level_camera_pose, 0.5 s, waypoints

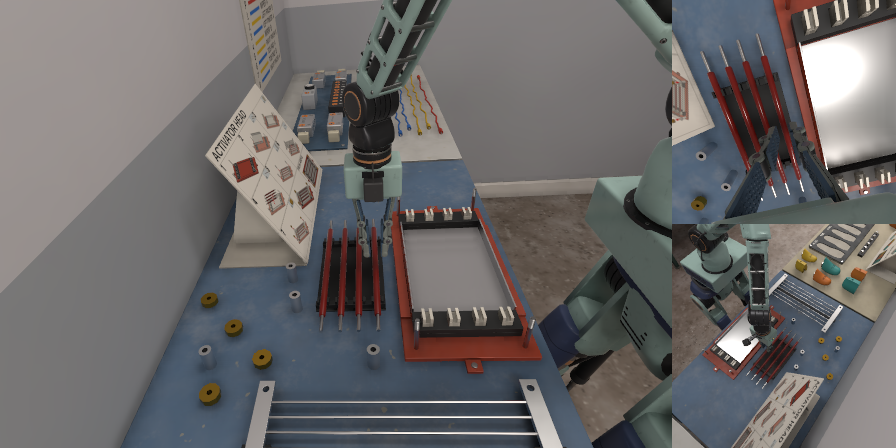R 36 491 621, 0 100 0, 100 0 -5, 20. Base. Camera 564, -5 57 82, 100 8 0
R509623405500600500600500495020 B500500500

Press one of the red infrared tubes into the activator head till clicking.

R509626405500600500600500495020
